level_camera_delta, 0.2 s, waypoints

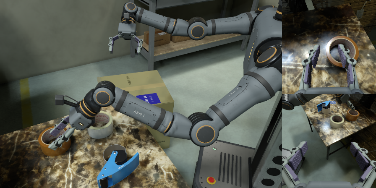R -72 473 922, -8 50 -86, -100 -3 8, 106. L -278 575 530, -74 65 -18, -24 0 97, 50. Camera 651, 0 60 80, 100 0 0

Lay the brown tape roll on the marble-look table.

R500500500 L521465506500500500500
